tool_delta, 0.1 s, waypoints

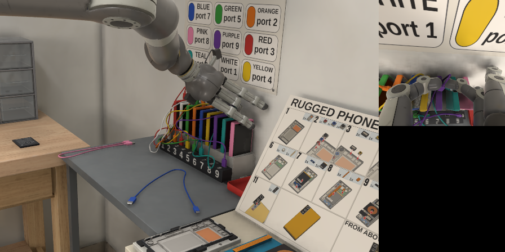R 132 296 1180, 67 61 41, 55 -6 -83, 3, tips 0 -12 155, 30 108 170, 0 14 158, -30 95 176. Base. Camera 473, 1 29 96, 100 -4 0

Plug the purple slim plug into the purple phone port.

R498498503501500500497t500507497i500500500m500485494r500501499 B500500499
